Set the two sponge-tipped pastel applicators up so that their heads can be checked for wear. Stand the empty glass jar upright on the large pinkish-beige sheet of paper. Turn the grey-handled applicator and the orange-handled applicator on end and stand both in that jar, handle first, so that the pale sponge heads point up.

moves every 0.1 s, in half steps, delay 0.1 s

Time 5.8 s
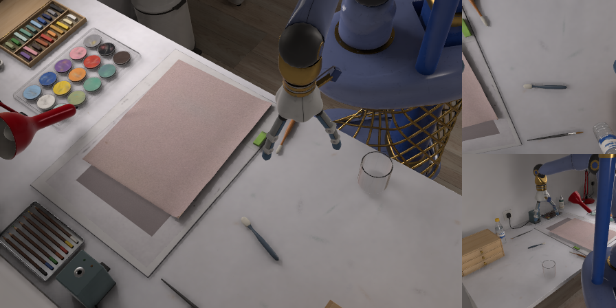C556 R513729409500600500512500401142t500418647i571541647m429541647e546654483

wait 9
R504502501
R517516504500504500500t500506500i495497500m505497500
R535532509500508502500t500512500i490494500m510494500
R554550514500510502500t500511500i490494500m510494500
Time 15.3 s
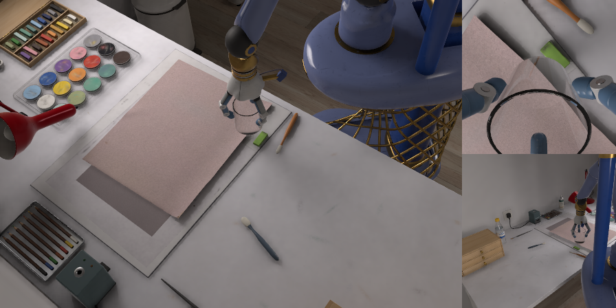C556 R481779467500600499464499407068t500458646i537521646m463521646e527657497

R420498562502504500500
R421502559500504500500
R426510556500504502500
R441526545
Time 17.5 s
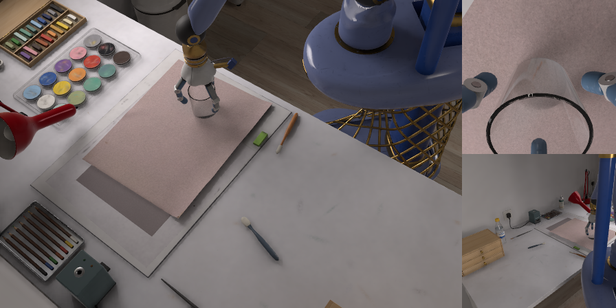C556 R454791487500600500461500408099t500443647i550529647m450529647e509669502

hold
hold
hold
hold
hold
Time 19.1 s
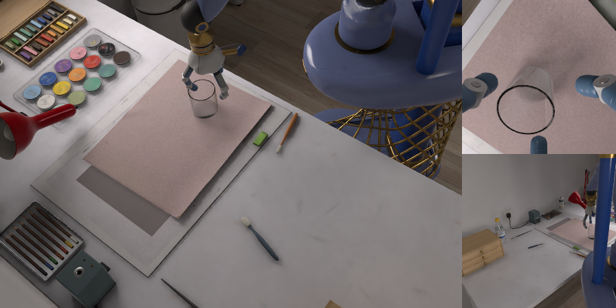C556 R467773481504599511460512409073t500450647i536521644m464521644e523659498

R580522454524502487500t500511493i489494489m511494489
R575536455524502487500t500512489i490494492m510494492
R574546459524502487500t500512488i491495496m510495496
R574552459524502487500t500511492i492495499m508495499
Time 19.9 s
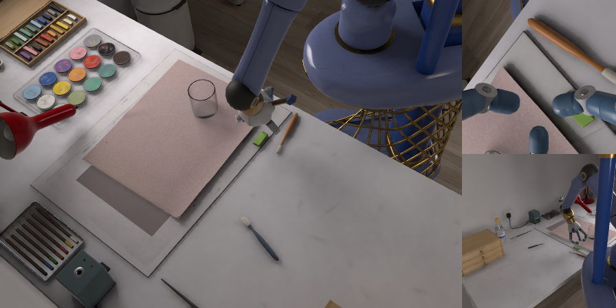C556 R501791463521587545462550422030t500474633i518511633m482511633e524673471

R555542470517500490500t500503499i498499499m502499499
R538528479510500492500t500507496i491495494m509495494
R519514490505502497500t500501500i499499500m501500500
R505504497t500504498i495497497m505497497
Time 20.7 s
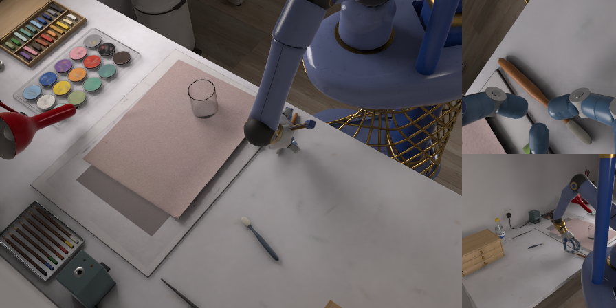C556 R510798458526581553464559427022t500480632i516509632m484509632e524681463

R493520502
R493526502
R497524503
R500518502
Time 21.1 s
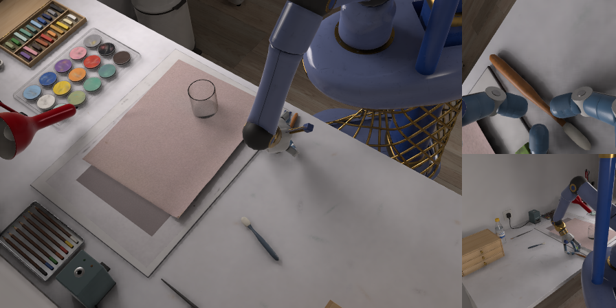C556 R508803459526581553465559427023t500480632i517510633m483510632e522685461

R500512500
R500508502m498502501
hold
Ri501502501m496503502
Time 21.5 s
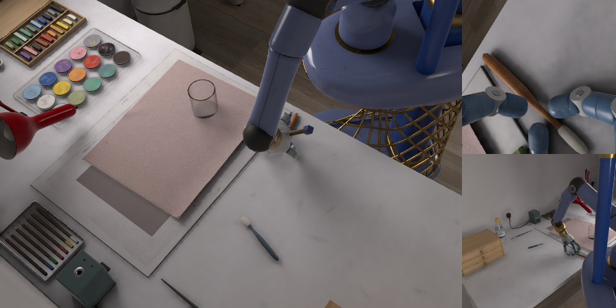C556 R509804458525581552464558427021t500480633i517508632m485508631e522685461

Ri501503501
Rt500503500i498501501m500501502
Rt500505500i496499501m502499502
Rt500505500m503499501
Rt500505500i496499500m504498500
Rt500504500i495499500m504498500
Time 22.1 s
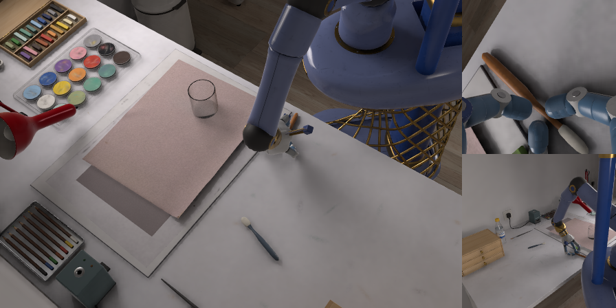C556 R508804459525581552464558427013t500486633i514506632m488506632e522686461

Rt500504500i495499500m504499500
Rt500504500m504499501
Rt500504500i495499501m504499501
Rt500505500i500502500m500501500
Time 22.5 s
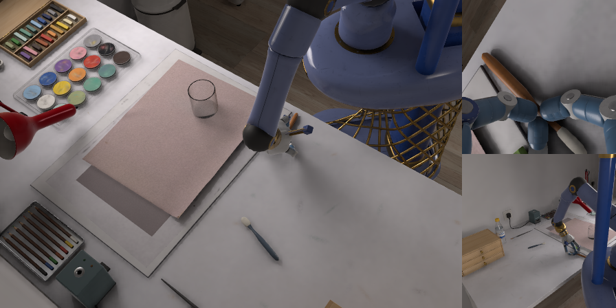C556 R508804459525581553464558427004t500491633i510504633m491504633e522686461

Rt500505500i500502500
Rt500501499i497500498m503499498
Rt500502498i494498497m506497497
Rt500503497i491496495m509495495
Rt500504497i491496494m509496494
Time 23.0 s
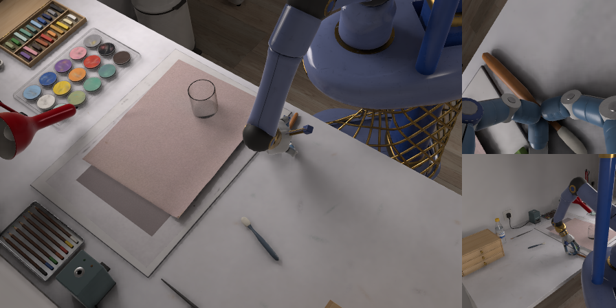C556 R508804459525581553464558427003t500493632i510504633m491504633e522686461

hold
hold
R500496500
R500488502500502500500
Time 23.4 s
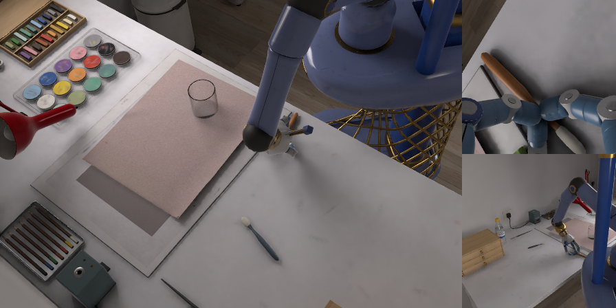C556 R508804459525581553464558427002t500493631i510503633m491503633e522686461

R495474505496506501500
R488464507493508504500
R481458512488514507500
R476454513485518509500
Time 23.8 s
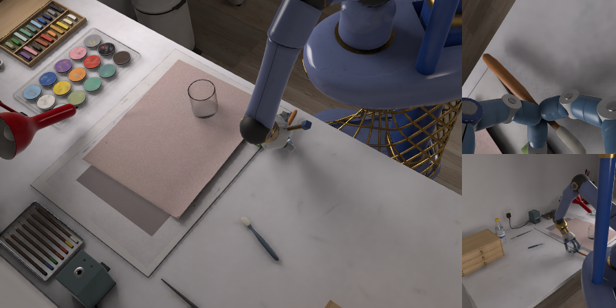C556 R507799460526584548460554427002t500494631i510503633m491503633e522678467

R476456515485518509500
R481462512488514507500
R488478507493508504500
hold
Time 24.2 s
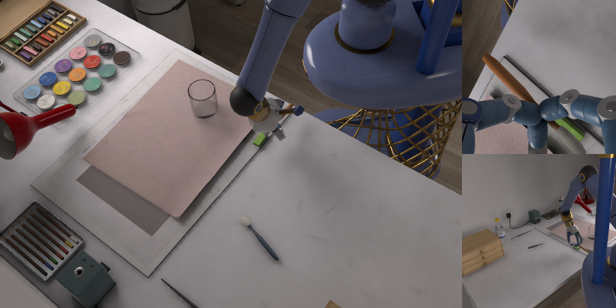C556 R502790462525590536448544427002t500494631i510503633m491503633e524670475

hold
hold
R486486507495508503500
R469472515490516508500
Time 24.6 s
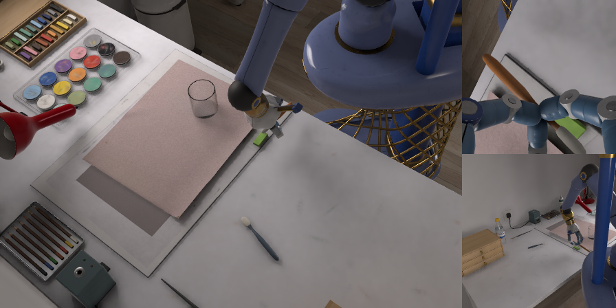C556 R501790462526590535447543427002t500494631i510503633m491503633e524669476

R457464522484522513500
R452460525482526516500
R450456527483526518500
R452456525485526517500
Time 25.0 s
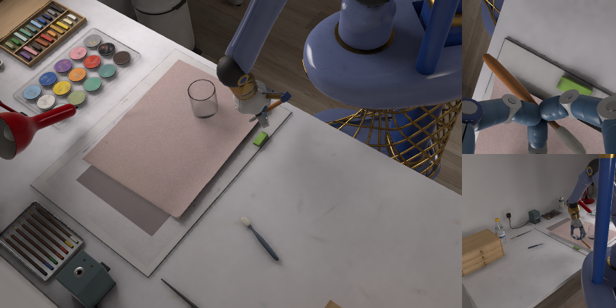C556 R491782466521596520431528434002t500494631i510503633m491503633e526661487

R450458525485526519500
R450458525485526519500
R450460527487526519500
R450462527488526522500
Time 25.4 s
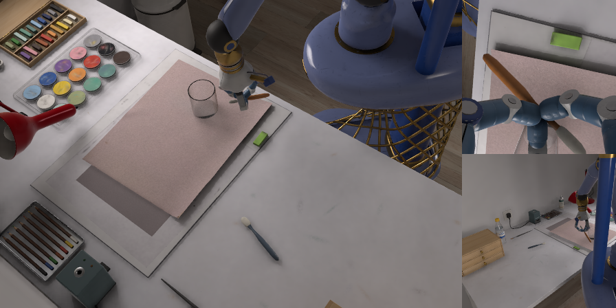C556 R480772471509599506416511447002t500494631i510503633m491503633e530655496

R450466525488526522500
R448466526490526522500
R446470526492526523500
R446474526492526523500
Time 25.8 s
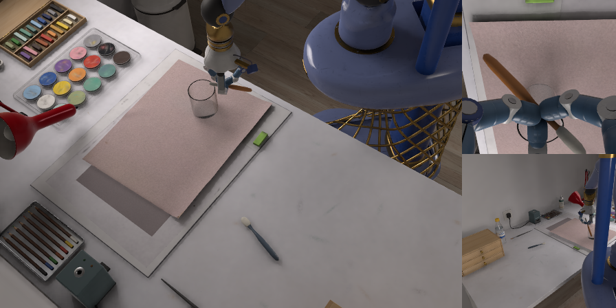C556 R468765477493600497407493465002t500494631i510503633m491503633e534652501

R446476526494526525500
R444478527494526525500
R444482525496526524500
R444484527498526524500
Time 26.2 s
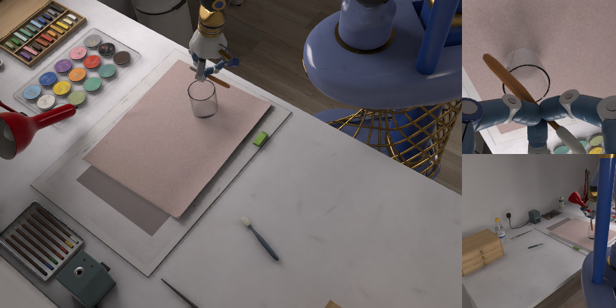C556 R456760483475597496404474485002t500494631i510503633m491503633e535651502

R453488521499520520500e502502484
R467492515499514514500
R482496506500508508500
hold
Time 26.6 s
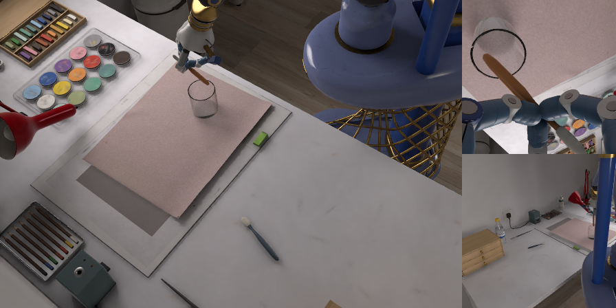C556 R446758487463593499407463499002t500494631i510503633m491503633e535652500

hold
hold
R501520502500500502500
R503542503
